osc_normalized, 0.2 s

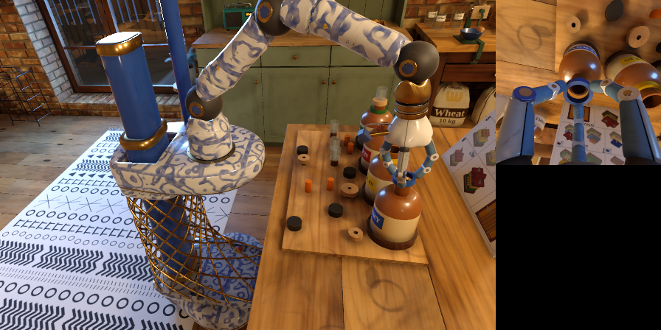R 603 -224 197, 11 -4 -99, 34 94 0, 42, tips 0 -29 146, 25 14 146, -25 15 146. Base. Camera 399 -843 657, -19 79 -58, 98 19 -8

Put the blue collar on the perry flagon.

[0.005, 0.001, -0.021, -0.010, 0.002, -0.005, 0.62, 0.000, 0.000, 0.000, 0.000, 0.000, 0.000, 0.000, 0.000, 0.000, 0.000, 0.000, 0.000]
